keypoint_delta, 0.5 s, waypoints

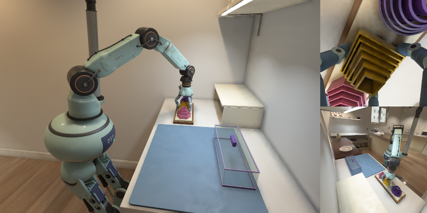R 163 478 1136, -1 100 1, 98 1 -18, 83, tips 0 -49 146, 44 25 147, -44 25 146. Base. Camera 525, -1 38 92, 100 2 0

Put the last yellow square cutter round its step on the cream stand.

R499499501487501499516500496t500493500i505503500m494503500 B500501500
